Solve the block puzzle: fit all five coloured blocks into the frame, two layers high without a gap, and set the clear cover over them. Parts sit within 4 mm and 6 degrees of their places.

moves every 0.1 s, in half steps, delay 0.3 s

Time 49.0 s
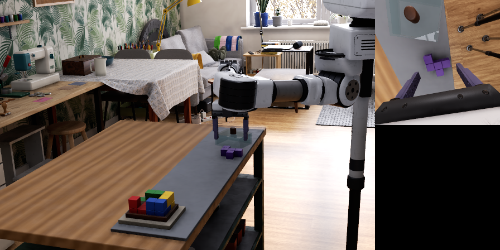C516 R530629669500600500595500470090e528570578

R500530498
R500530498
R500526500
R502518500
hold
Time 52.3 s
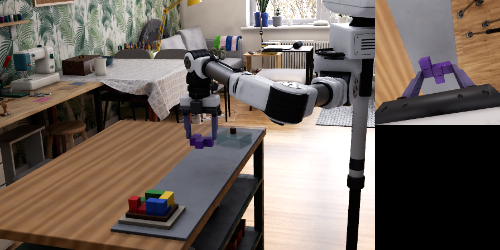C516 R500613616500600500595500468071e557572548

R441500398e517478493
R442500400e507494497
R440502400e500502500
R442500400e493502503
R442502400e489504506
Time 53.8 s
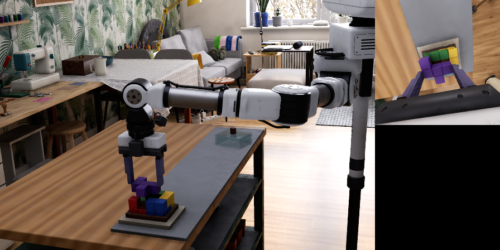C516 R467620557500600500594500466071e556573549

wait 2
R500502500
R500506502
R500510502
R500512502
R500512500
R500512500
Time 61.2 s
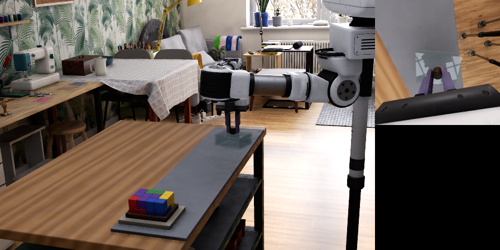C516 R534632700500600500594500466021e517570611

R498470500e503480496
R496440497500498500500e505464493
R491410482500494500500e511450479
R483402463500492500500e516452458
R468416432500492500500e523466427
R457442409500492498500e531482406
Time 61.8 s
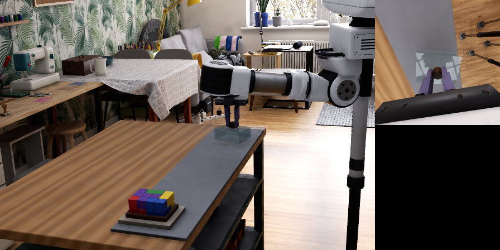C516 R534622698500600500594500467021e518564609

R451470394500492498500
R450488389500492500500
R450498389498494500500
R448500389498494500500e551516403
R448500387500494500500e559514406
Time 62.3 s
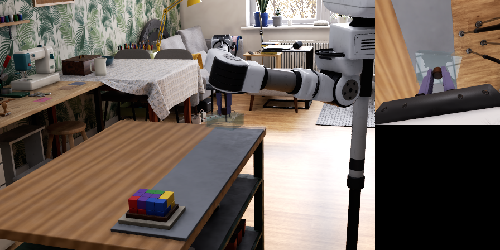C516 R523609673500600501597500474021e526561586

R448500387500494500500e562516410
R448500387500494500500e560518424
R448500389498492500500e559514434
R448500389498492502500e558516440
R450502387500492502500e556518448
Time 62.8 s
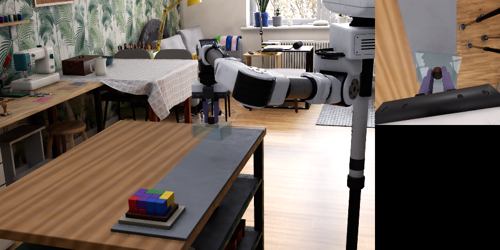C516 R511609648500600501598500478021e540566563

R450500387500494500500e560492452
R448500387500494500500e556472464
R448498389498494500500e549478469
R448500389500492502500e538500475
R448500387500492502500e529510480
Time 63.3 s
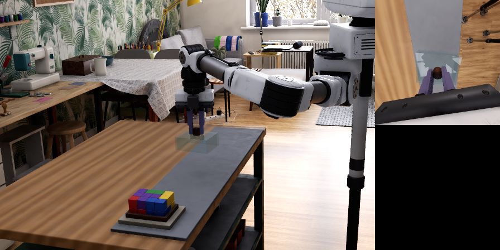C516 R499609620501600501599500484021e555566550

R448502387500494500500e522508485
R450500387498494500500e516504490
R448502389498494500500e509502495
R448502389498494502500e502502498
R448502387500494502500e496502501
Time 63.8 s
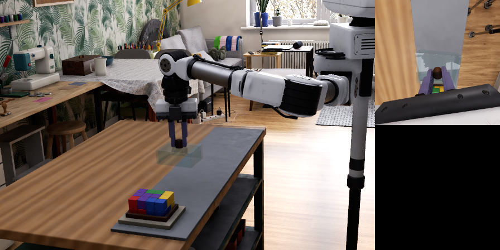C516 R485609589500600500600500491021e562567546

R448504389500494502500e491502505
R451510393500494500500
R460520417498494500500
R474526445
R486520476498498502500
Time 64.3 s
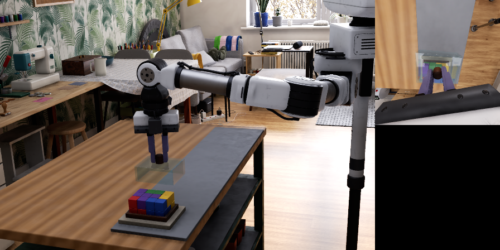C516 R474610563500600501600500495021e561568546

hold
hold
hold
hold
hold
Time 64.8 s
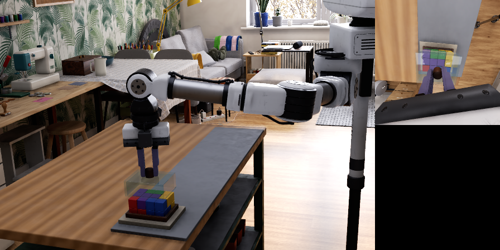C516 R470614556500600500600500497021e559570547

hold
R500506500
R498512502
R500520502
R500522502
R500524500
R500524500e502504498
R500524500
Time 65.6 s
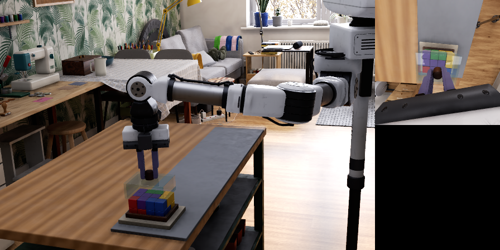C516 R470617556500600500600500497021e559572547

R500522500
R500524502
R500522502
R500514500
hold
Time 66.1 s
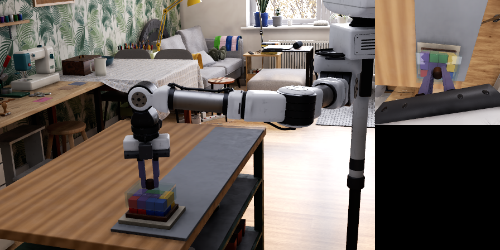C516 R470624556500600500600500497021e559574547

hold
hold
R502500500500498500520
hold
R500500500500500500500
hold
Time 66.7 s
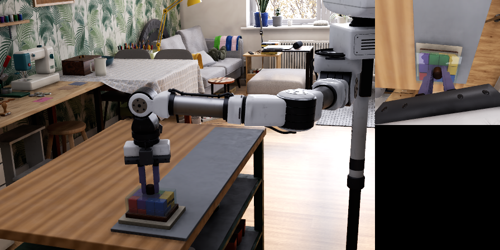C516 R470625556500600500600500498021e559575546

hold
hold
hold
hold
R500486500
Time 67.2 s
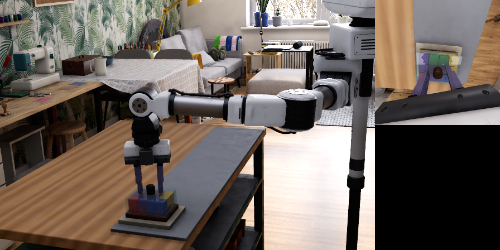C516 R470625556500600500600500498041e559575547

R500464498
R504434501
R514410504e506452501
R530404513e519446495
R552410520
R559430523e545462483
R555450523e547454487
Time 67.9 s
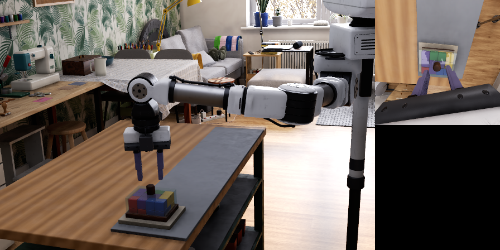C516 R471611557500600500600500498041e561567546

R538472516e533460493
R519490509e516476498
hold
hold
hold
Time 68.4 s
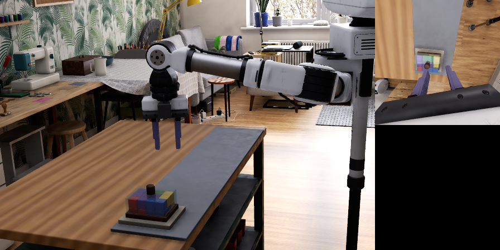C516 R483598562500600500600500498041e570558544

hold
hold
hold
hold
hold
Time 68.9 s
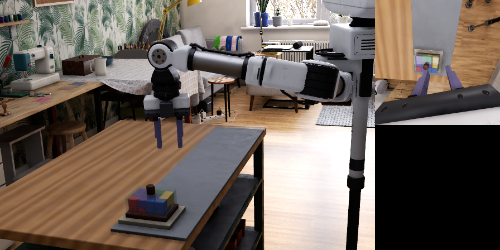C516 R484598562500600500600500498041e570558544

hold
hold
hold
hold
hold
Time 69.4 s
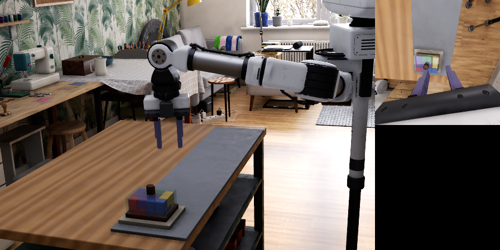C516 R484598562500600500600500498041e570558544

done
